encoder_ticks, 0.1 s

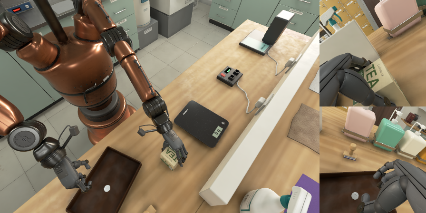R joints 22 45 9 92 67 -7 -64, 623 -275 141, 16 34 -92, 91 -43 0, 23, tips 14 14 91, 14 64 91, 6 37 63, -8 34 55. L joints -14 94 -22 31 4 5 21, 766 -26 55, 28 -30 -91, -96 -9 -26, 76, tips 13 9 103, 17 -85 105, 3 -74 105, -11 -74 102. Torso joints 236. Camera 857 -185 692, -39 39 -83, 72 69 -1
2303,2558,2147,3098,2816,1968,1320,23,14,14,91,14,64,91,6,37,63,-8,34,55,1893,3119,1801,2399,2094,2100,2287,76,13,9,103,17,-85,105,3,-74,105,-11,-74,102,236

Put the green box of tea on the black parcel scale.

2303,2558,2147,3097,2817,1969,1319,23,14,14,91,14,64,91,6,37,63,-8,34,55,1893,3118,1800,2398,2095,2102,2288,59,13,-3,106,17,-83,107,3,-73,105,-11,-75,102,236
